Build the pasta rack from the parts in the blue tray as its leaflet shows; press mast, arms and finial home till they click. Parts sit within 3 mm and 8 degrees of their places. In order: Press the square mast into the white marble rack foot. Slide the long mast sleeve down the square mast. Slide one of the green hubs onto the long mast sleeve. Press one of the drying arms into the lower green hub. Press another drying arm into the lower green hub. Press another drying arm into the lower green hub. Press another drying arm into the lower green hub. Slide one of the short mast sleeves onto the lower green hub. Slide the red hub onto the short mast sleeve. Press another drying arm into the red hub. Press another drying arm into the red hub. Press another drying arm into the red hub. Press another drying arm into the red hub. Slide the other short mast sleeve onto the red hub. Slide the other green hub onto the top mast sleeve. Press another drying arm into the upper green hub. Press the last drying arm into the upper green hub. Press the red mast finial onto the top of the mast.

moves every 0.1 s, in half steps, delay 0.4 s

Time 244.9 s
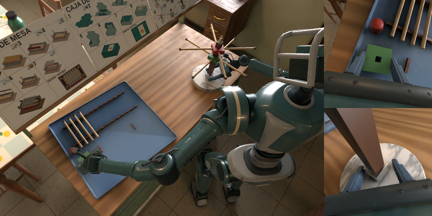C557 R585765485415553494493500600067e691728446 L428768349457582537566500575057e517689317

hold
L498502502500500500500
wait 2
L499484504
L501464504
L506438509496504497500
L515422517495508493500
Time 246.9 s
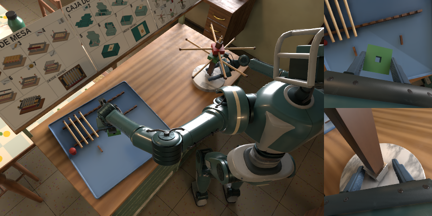C557 R584765485415553494493500600067e691728446 L463738379495598520598501521057e516657322

L599456595519538496500
L599456595522538494500
L601456596522538492500
L602456594520538492500
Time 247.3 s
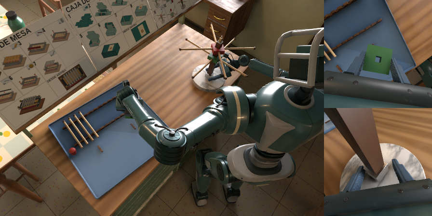C557 R585765485415553494493500600067e691728446 L483729397502596528600500493057e518654322

L602456594518538491500
L600456591516536489500
L600456591517536487500
L602456590517536487500
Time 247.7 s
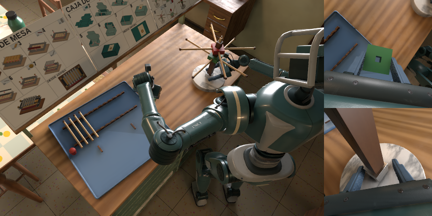C557 R585765485415553494493500600067e691728446 L502721414513592538595499469057e515658323

L602456590515536487500
L600456589513532488500
L599456589510526490500
L597456587508518491500
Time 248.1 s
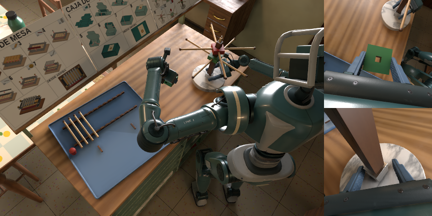C557 R585765485415553494493500600067e691728446 L523712432530585543583499445057e505664335

L597454587505510495500e492570662
L597452587e515552670
L595450584499496504500
L593450584497488505500
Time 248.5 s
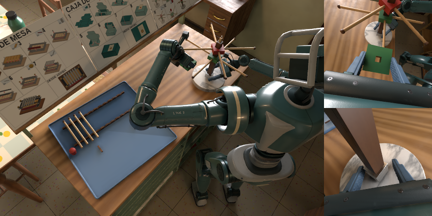C557 R584765485415553494493500600067e691728446 L547701452547578541567499426057e496675358

L590450581496484507500
L584456578495484507500
L571470565495486507500
L553488549497490505500
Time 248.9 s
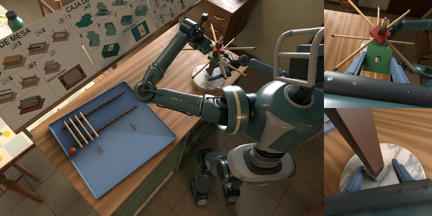C557 R584765485415553494493500600067e691728446 L564692466548577541566499425057e498687393

L529512530498494502500
L511528516
L500524510500498500500
L499512506
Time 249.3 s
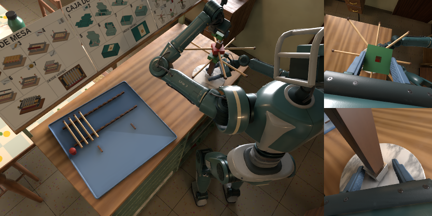C557 R585765485415553494493500600067e691728446 L582683481540581543574500432057e512682420

hold
hold
hold
hold
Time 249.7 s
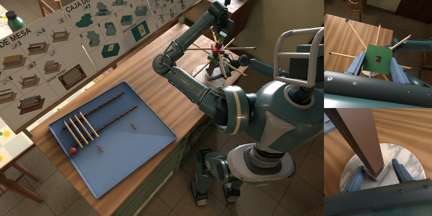C557 R584765485415553494493500600067e691728446 L586685485537582544576500435057e516682424

L496504507
hold
hold
L499504506
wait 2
L499506506
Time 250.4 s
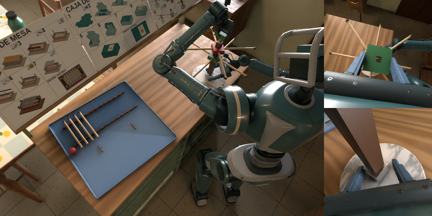C557 R585765485415553494493500600067e691728446 L586686485537582544576501435057e516682424

L499510506
L499514506
L497514505498500498500
L497514505
L497514505
L499516506500498500500
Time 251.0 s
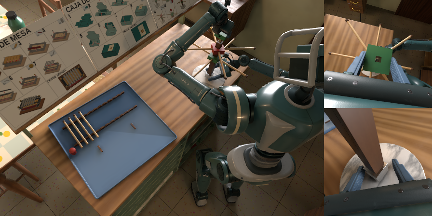C557 R585765485415553494493500600067e691728446 L586687485537582544576501435057e516682424

L499516504
L499514504
L497514505
L497514505
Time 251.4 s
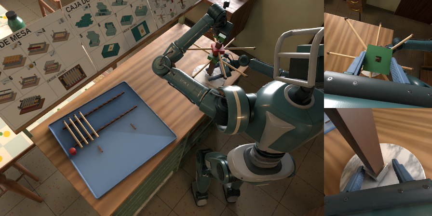C557 R585765485415553494493500600067e691728446 L586689485538582544576500435057e515684423

L497514505
L499514506
L499514506
L499514504
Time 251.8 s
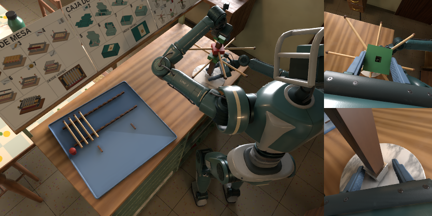C557 R585765485415553494493500600067e691728446 L586691485537582544576500436057e515685423

L497516504
L497516505
L499516506
L499514506
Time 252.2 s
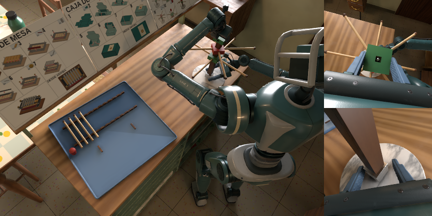C557 R584765485415553494493500600067e691728446 L586693485537582544576500436057e514686422

L499514504
L497512505
hold
hold
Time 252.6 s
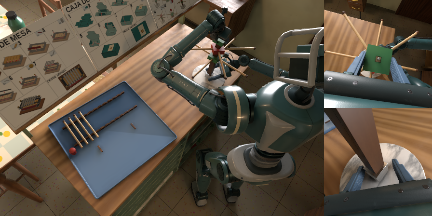C557 R584765485415553494493500600067e691728446 L586696485537582544576500436057e514687422

L499504506
hold
hold
hold
hold
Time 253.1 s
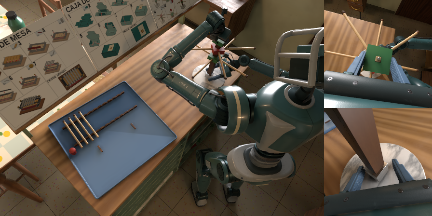C557 R585765485415553494493500600067e691728446 L586696485538581545576500436057e513688421

hold
L499504506498500500513
hold
hold
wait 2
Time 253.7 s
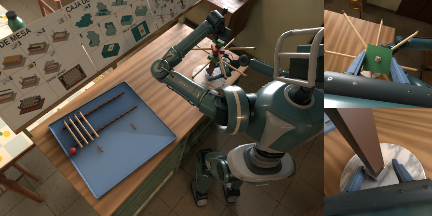C557 R585765485415553494493500600067e691728446 L586696485537582544576500436057e514688422

hold
L491488496
L482472488500500500500
L472456476500498500500
L461450470500494502500
L444468462495484505500
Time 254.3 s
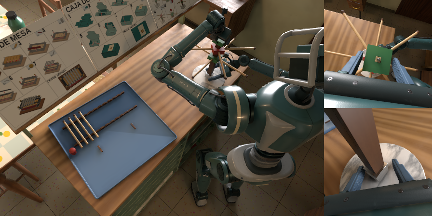C557 R585765485415553494493500600067e691728446 L586696485537582544576500436070e514688422

L427498459488470508460
L405528453482454511460
L388546447477442514460
L381556442475440513461
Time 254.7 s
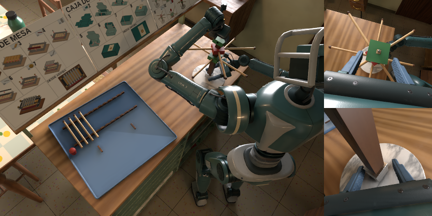C557 R585765485415553494493500600067e691728446 L581688480536582545578500437070e511684419

L382558440476442509500
L384558438478450506500
L386558438481458504500
L388554439485468501500
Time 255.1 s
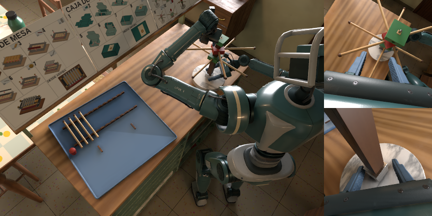C557 R585765485415553494493500600067e691728446 L566689471520587544591501458054e503682407

L388554439490474500500
L390552439494484499500
L390552439496490499500
L390550439498492500500e522466378
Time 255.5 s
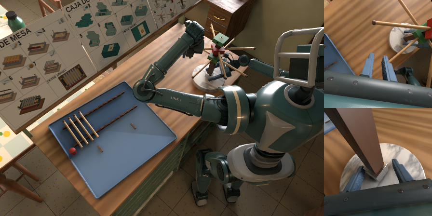C557 R585765485415553494493500600067e691728446 L539702455498594533600503498020e496682387

L392550440498492500500e528472391
L391550442500492500500e532476413
L392550440500492500500e531482425
L390550439498490500500
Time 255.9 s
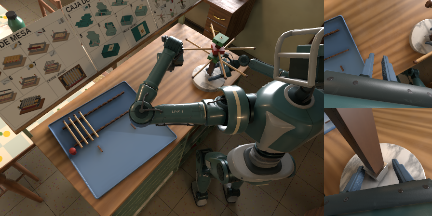C557 R585765485415553494493500600067e691728446 L517712442494596528599503512020e495677359

L389550441500488500500
L392554440500484500500
L392552440500480500500
L392552440500476500500e507506487
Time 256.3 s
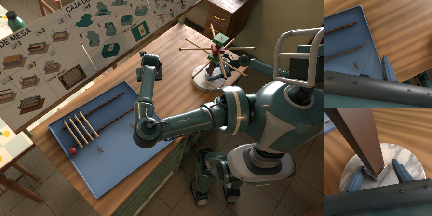C557 R585765485415553494493500600067e691728446 L494722428493596527598502517020e502672339

L388552439500472500500e501512496
L388552439500470500500e495514505
L389552441500468500500e489514516
L391552442502466500500e486518522
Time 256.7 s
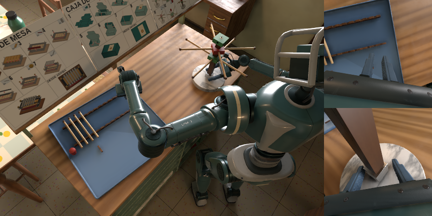C557 R585765485415553494493500600067e691728445 L472732414491596527596501528020e505670332

L394554446502468500500e482522531
L405556463500474500500e479524543
L424558485500482500500e475526554
L448552504500490502500e478524551
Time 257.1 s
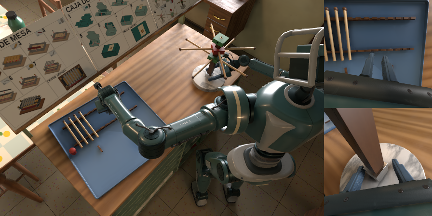C557 R585765485415553494493500600067e691728445 L452741402487596525590501544020e504672333

L469540514500494502500
L487522514
L496510509
hold
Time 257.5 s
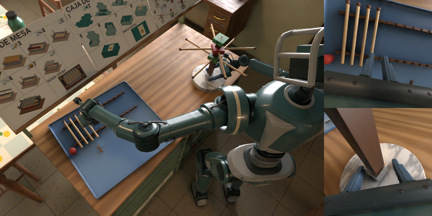C557 R585765485415553494493500600067e691728446 L432752391482596523579499562020e500677342

hold
L496516507
L492528509
L492540509
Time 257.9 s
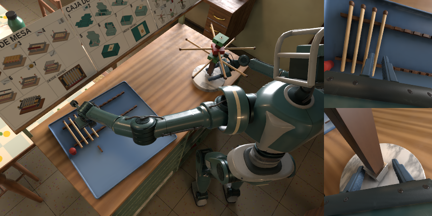C557 R585765485415553494493500600067e691728446 L426759392481595523576500565020e498680347

L493542507
L495538505
L497532504
L500520502
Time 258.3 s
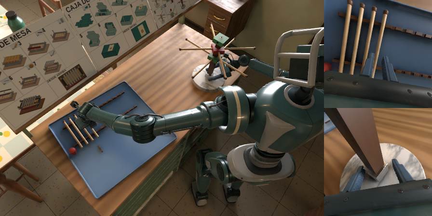C557 R585765485415553494493500600067e691728446 L426761393481595523576500565020e497680349

hold
L500502502498498500500
L500502502498498500480
hold
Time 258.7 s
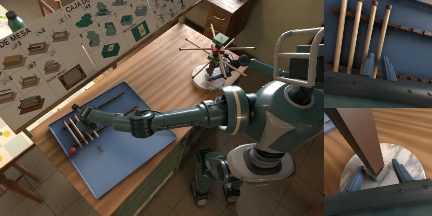C557 R585765485415553494493500600067e691728446 L425769393481595523576500565020e496682354

L497504504
hold
hold
hold
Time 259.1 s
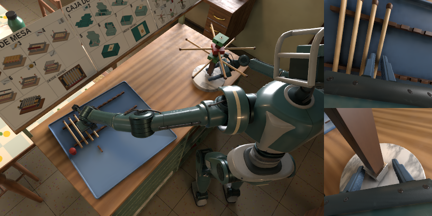C557 R585765485415553494493500600067e691728446 L425769393481596522576500565011e496682355

L504488501
L509468498
L517440495500504498500
L528422502502508498500
L545420521502518500500e523482437
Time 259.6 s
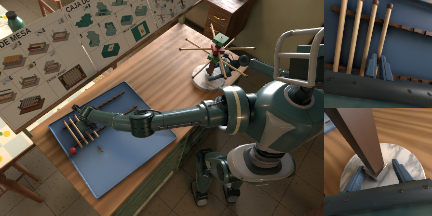C557 R585765485415553494493500600067e691728446 L425769393481596522576500565009e496682355

L564428547504530501500e520488449
L579442575506544499500e514492468
L588454589509552498500
L593460596509554498500
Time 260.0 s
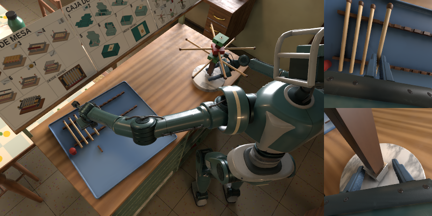C557 R584765485415553494493500600067e691728446 L428760392481595523577500564009e499678345

L595458596509554498500
L597458597509554496500
L597458597507552495500
L595458596505548495500
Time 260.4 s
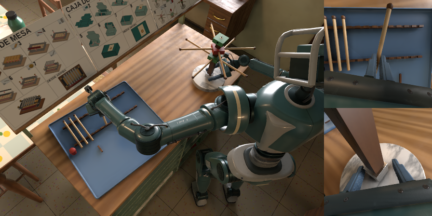C557 R585765485415553494493500600067e691728445 L444745405488594531592498539009e502676337

L593458594503540495500e483512544
L594458592502530492500e481514553
L594458590498520491500e481514564
L590458589493508493500
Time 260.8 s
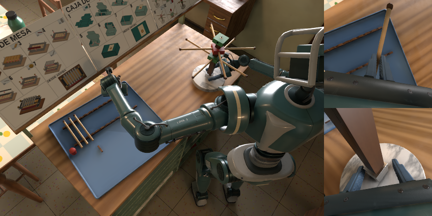C557 R585765485415553494493500600067e691728445 L461736421501592538600496507009e501676340

L591460587491498494500
L591458587487488491500
L591456587485478491500
L588456589484468491500
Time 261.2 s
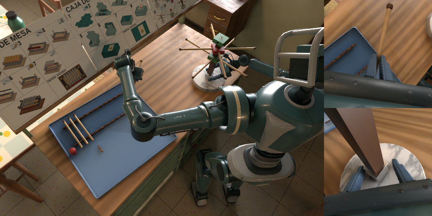C557 R584765485415553494493500600067e691728446 L484726442516591537597491479009e497679351

L589458587482460490500e511496616
Re493502495 L591456587482456488500e519486618
L591458587484456487500
L593462588490454488500
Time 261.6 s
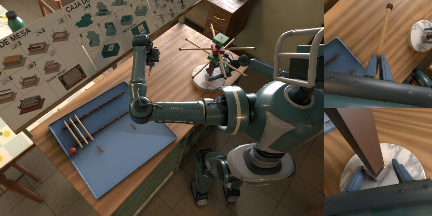C557 R585765485415553494493500600067e691728446 L500718457519593532598485485009e494680370

L594468590496452489500
L596474591503448495500
L596480591508446500500
L595484586511446504500e558472579
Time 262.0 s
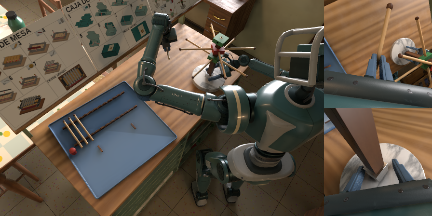C557 R584766485415553494493500600067e691728445 L522707477518595525595477519009e498679395

L590488579513448507500
L581492553511458506500
L569496522507470504500
L552500496504484501500
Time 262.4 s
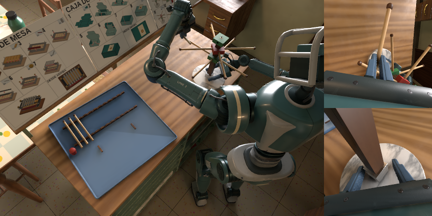C557 R584766485415553494493500600067e691728445 L542700495512594532582472551009e508675414

L536502485
L518504489
hold
hold
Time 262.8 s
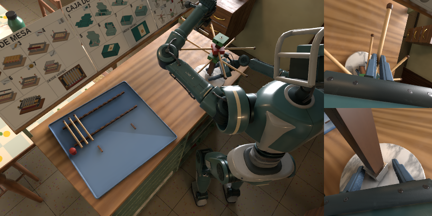C557 R585765485415553494493500600067e691728446 L558698505498592540566471570009e519671427

hold
L499506504
L502506500500498502500
L503506496
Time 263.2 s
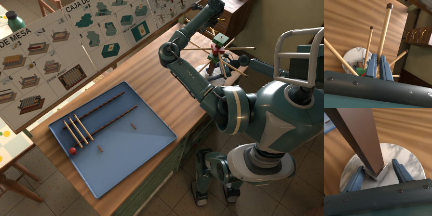C557 R585765485415553494493500600067e691728445 L564697503496591541562470572009e520670427

L505504497
L505504497
L506504499
L506504499
L509504498
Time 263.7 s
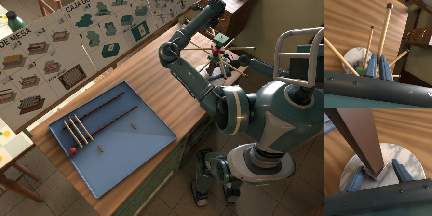C557 R585765485415553494493500600067e691728445 L565697502495591541562471573009e520670427

L511504494
L514504493
L495502507500500500500
L487504516
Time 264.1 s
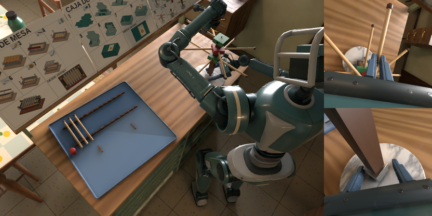C557 R584765485415553494493500600067e691728446 L566697501495591541562471573009e520670427

hold
hold
hold
hold
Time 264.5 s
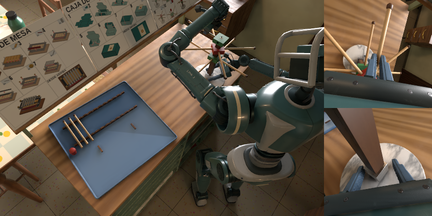C557 R585765485415553494493500600067e691728445 L568697500495591541562471573009e520670427

L504504499498500500500
L509504496
L507504497
L499504504
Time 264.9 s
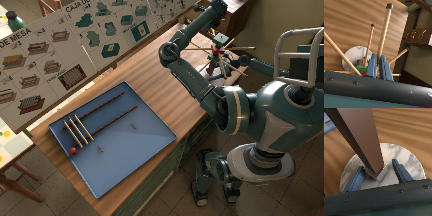C557 R585765485415553494493500600067e691728445 L567697501495591541562470573009e520670427

L489504512
L484504517
L487506514
hold
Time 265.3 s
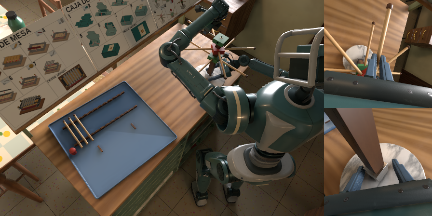C557 R585765485415553494493500600067e691728445 L568697499495591541562471573009e520670428

L497504505
hold
hold
hold
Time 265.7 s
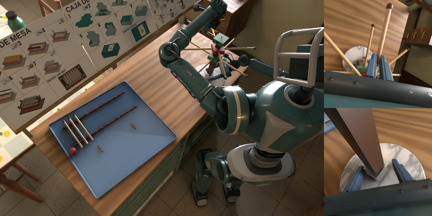C557 R585765485415553494493500600067e691728445 L566697501495591541562471573009e520670427

L496504507
L496502509500502498500
L496502509
hold
hold
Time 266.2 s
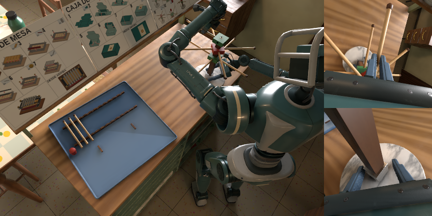C557 R585765485415553494493500600067e691728445 L566697501495591541562471573009e520670427

hold
L497506505
L493506507
L492506509500498502500
L495504507
L499504504
